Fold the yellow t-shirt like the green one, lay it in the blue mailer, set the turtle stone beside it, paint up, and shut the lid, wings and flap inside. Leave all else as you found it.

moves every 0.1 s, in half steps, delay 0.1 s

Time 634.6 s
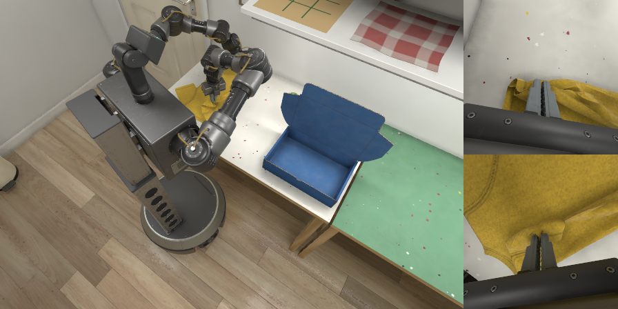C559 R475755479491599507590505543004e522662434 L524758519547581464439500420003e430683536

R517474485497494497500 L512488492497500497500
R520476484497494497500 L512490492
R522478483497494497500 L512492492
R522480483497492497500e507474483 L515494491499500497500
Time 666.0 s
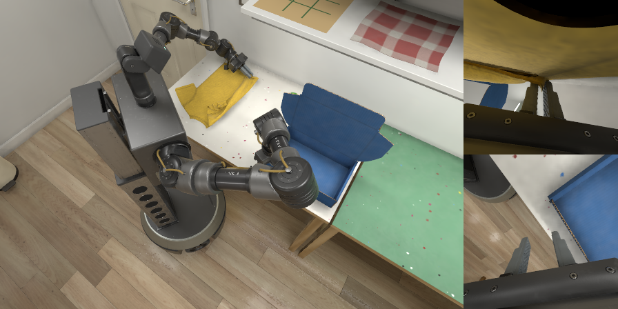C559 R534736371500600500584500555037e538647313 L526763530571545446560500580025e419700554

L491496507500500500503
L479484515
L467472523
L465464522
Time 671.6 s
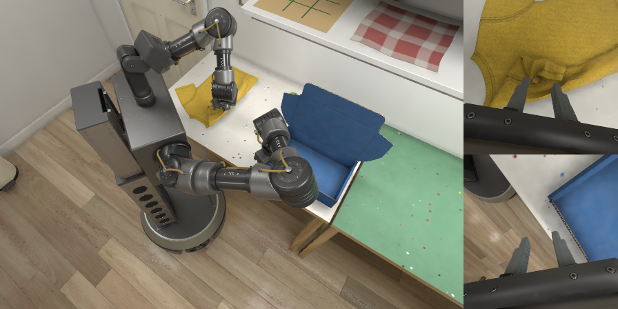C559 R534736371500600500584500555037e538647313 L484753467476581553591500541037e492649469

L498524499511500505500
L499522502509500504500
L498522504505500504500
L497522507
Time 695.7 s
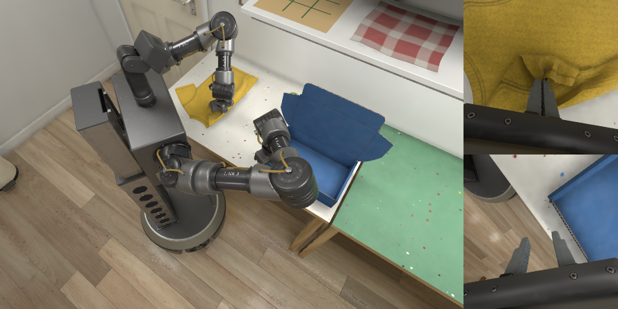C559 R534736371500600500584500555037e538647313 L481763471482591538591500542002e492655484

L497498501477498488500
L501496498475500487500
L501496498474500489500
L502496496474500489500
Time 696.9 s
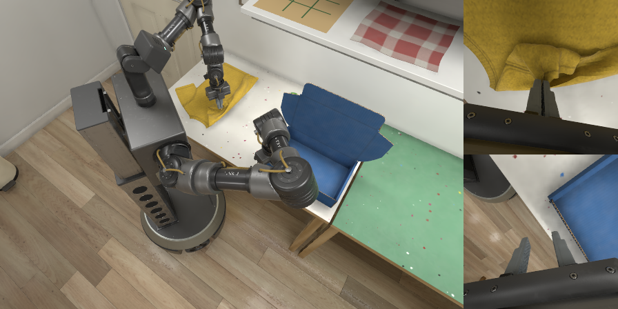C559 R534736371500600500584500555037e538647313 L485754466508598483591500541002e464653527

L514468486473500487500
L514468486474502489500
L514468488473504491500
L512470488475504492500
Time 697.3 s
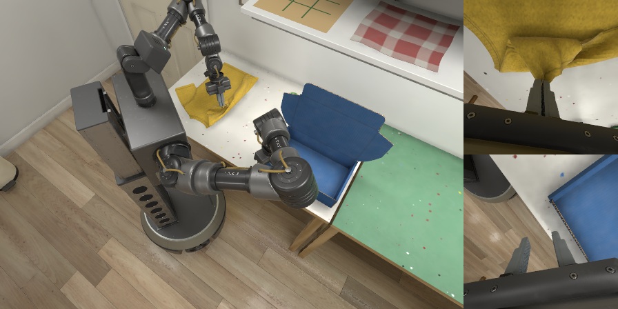C559 R534736371500600500584500555037e538647313 L488747464514592465592501539002e452657537

L512470486475502492500
L512470486477502493500
L512472488477504493500
L511474489479504493500
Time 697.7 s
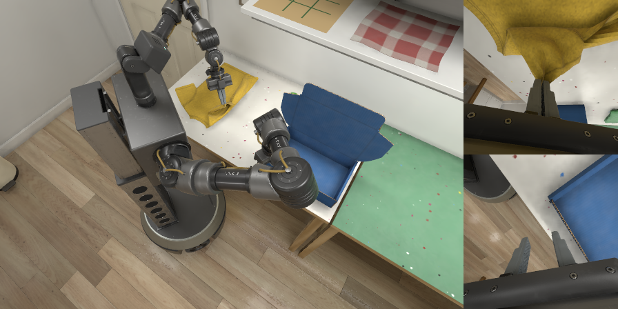C559 R534736371500600500584500555037e538647313 L490742461518586452593501537002e443661543

L511474489481502494500
L511476489483502495500
L508478490485502494500
L507484494489502495500
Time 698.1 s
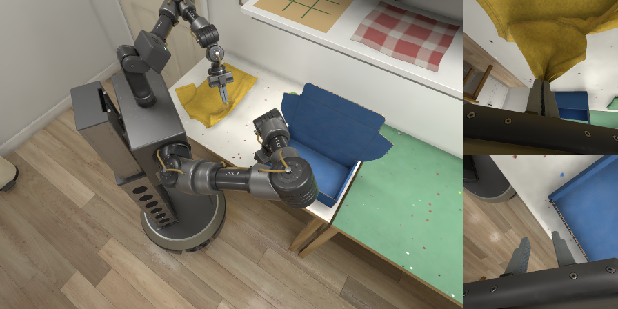C559 R534736371500600500584500555037e538647313 L492736459521577440593502535002e438665546

L502492496
hold
hold
L500500500
hold
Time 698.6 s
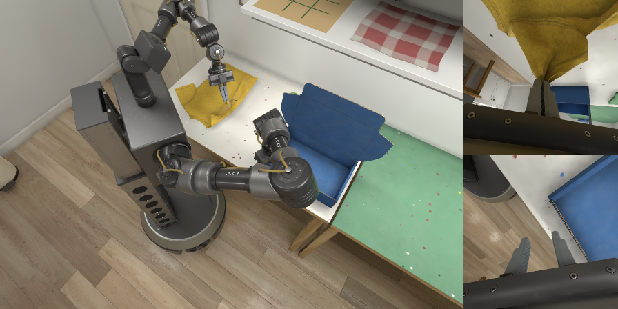C559 R534736371500600500584500555037e538647313 L492736459521577439594502535002e437666547

hold
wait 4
L493500506498500499500
L485500509496500498500e473502513
L479502515494500498500
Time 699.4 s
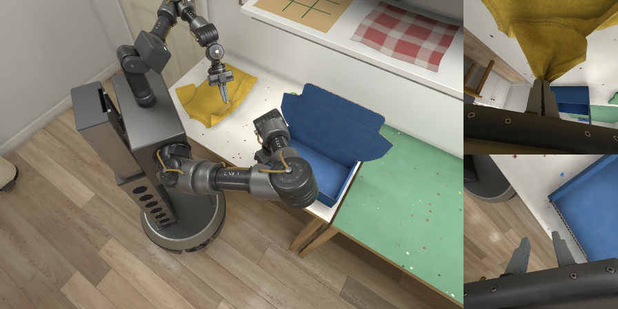C559 R534736371500600500584500555037e538647313 L491736460521576438594502535002e435666548

L476502516494500498500
L473504517493500497500
L473506519493500497500
L472508521492500499500
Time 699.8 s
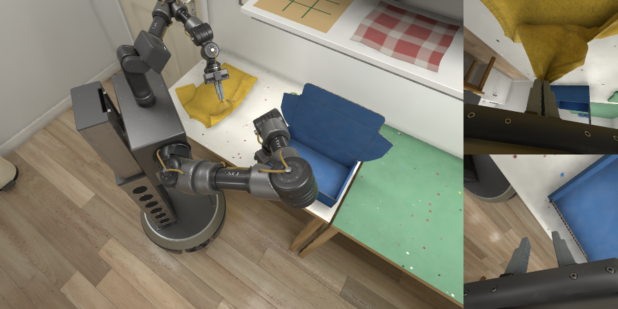C559 R534736371500600500584500555037e538647313 L486737464523572435594501535002e425670552

L470510520492500499500
L470510520493500497500
L470512520491500496500
L471514523489500495500
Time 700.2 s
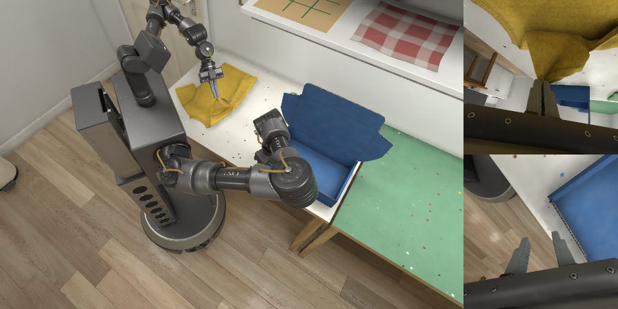C559 R534736371500600500584500555037e538647313 L479739468525567430594501535002e414676554

L471516523489500495500
L471520523487500495500
L472522521487500495500
L473526519485500494500
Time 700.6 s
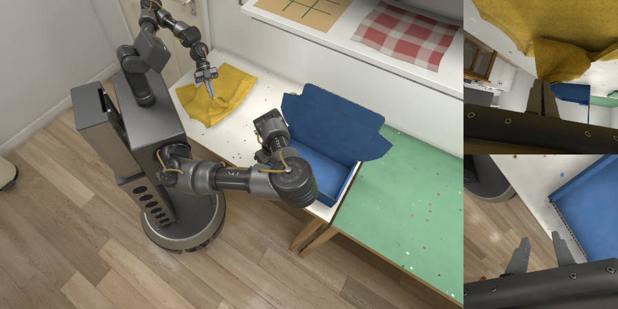C559 R534736371500600500584500555037e538647313 L473743472528560425594501535002e401684555

L473528519485498494500
L475528518487498495500
L478528517487500495500
L481528514487500495500
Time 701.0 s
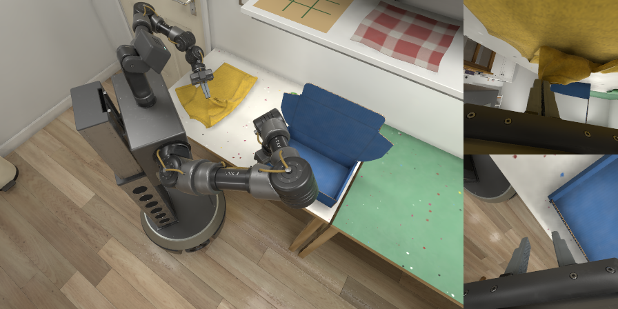C559 R534736371500600500584500555037e538647313 L468748476530551420593500536002e391689554

L481528514489500495500
L482528512491500496500
L485526511491500496500
L487526510491500496500
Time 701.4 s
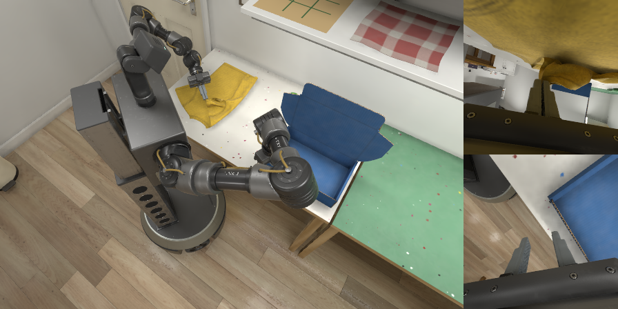C559 R534736371500600500584500555037e538647313 L465754479532544416593500536002e387692553

L489524506491500496500
L490522504493500497500
L491518505494500498500
L494512504
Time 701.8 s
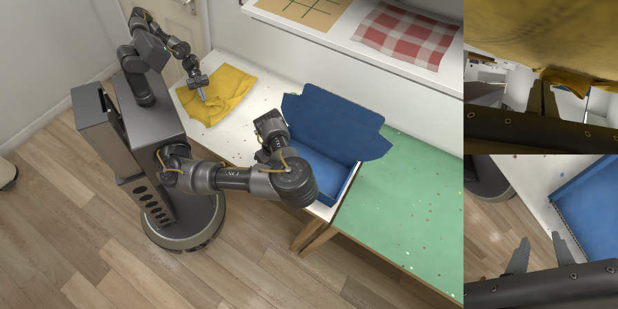C559 R534736371500600500584500555037e538647313 L463759480533538414593500536002e386694553

L499504502498500499500
hold
hold
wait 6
L496506500504500502500
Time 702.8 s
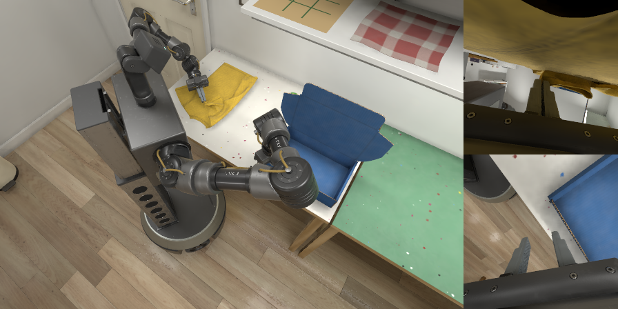C559 R534736371500600500584500555037e538647313 L462759480533537413593500536002e387694553

L491512501507500503500
L488516502511500505500
L491514501511500505510
L496510500507500503508
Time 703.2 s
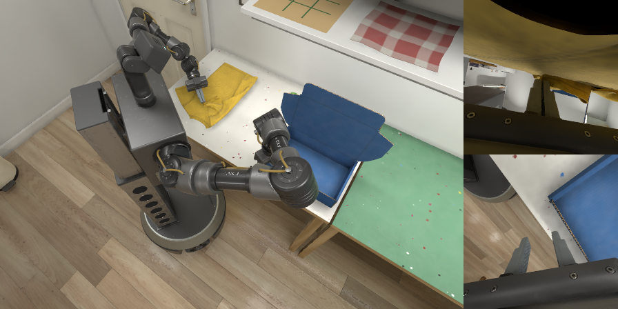C559 R534736371500600500584500555037e538647313 L461762480532544416593500536005e386694553

L498506499504500502516
L499502502
L498500504500500500513
L497498507
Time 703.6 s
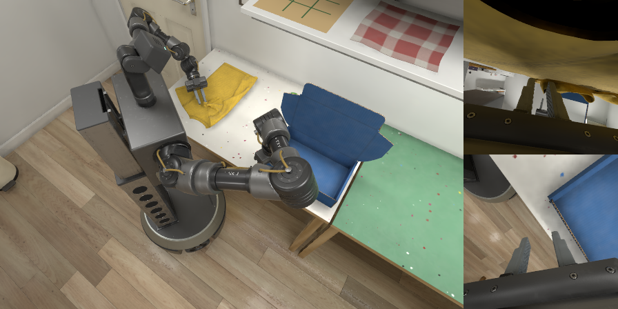C559 R534736371500600500584500555037e538647313 L460763481532545417593500536028e385694553

L494496508
L491490511
L487484516
L484480517
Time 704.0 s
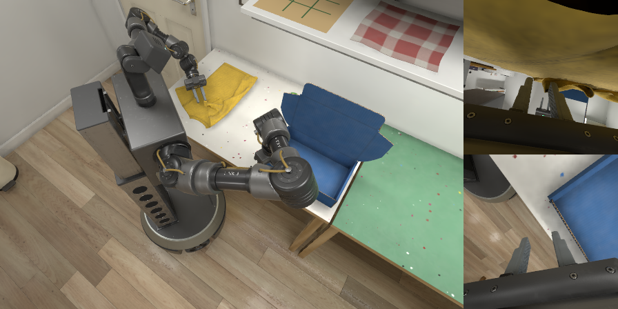C559 R534736371500600500584500555037e538647313 L458760484532545417593500536028e382693552

L483478519500500500503
L481482520
L479486524
L477490525502502501500
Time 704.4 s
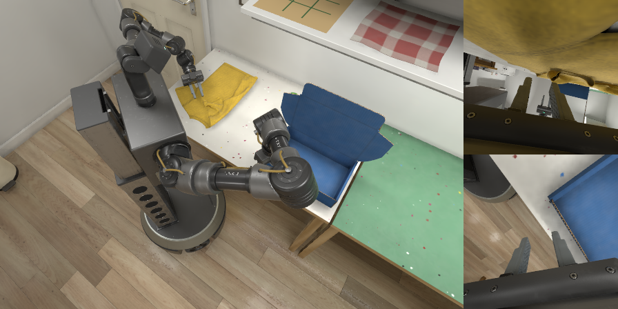C559 R534736371500600500584500555037e538647313 L455757488532545417593500536031e374693550

L472496525504502502500
L469498528504500502500
L463498532504500502500
L462498534506500502500
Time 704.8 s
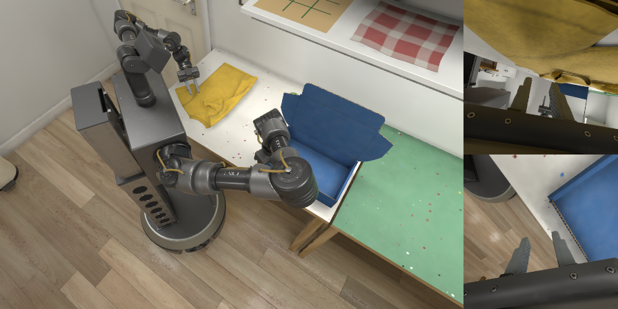C559 R534736371500600500584500555037e538647313 L448756494532548418593500536031e366693547

L459500535506500502500
L458500534506500502500
L458500534506502502500
L458500533506502502500
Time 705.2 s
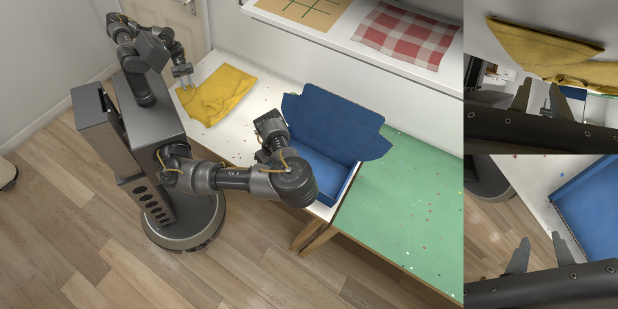C559 R534736371500600500584500555037e538647313 L439756501531551420593500536031e359693543

L461500531
L466500529504500502500
L470500525506500502500
L474502520505500504500
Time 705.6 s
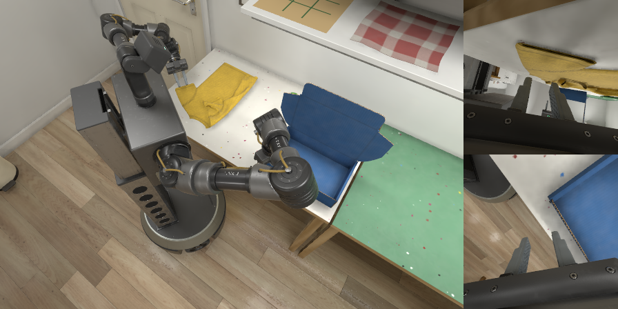C559 R534736371500600500584500555037e538647313 L432756507531554422593499536031e354692540

L480502516505500504500
L487502510
L493504506504500502500
L497512503
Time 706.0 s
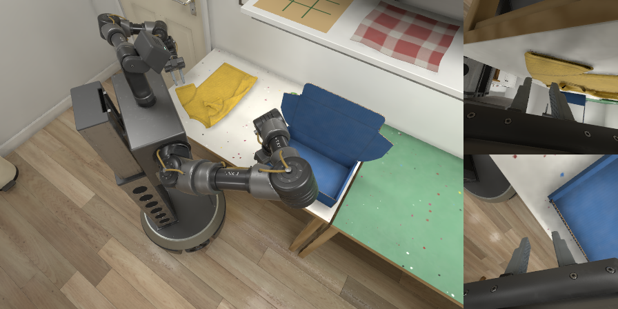C559 R534736371500600500584500555037e538647313 L429757509530557423593500536031e353692539

L498524499
L500532500
L500534500
L502526501
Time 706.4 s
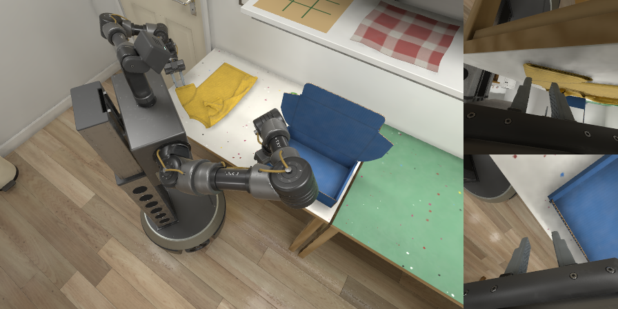C559 R534736371500600500584500555037e538647313 L429763510529557423593500536031e355692540

L500516500
L500508500
L500506500500500500497
L500504500500500500509
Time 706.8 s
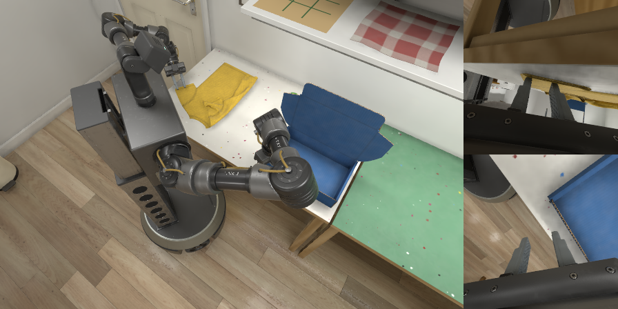C559 R534736371500600500584500555037e538647313 L429765510530557423593500536028e356692541

hold
L500504500502500501500
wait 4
L500504500500500500497
hold
hold
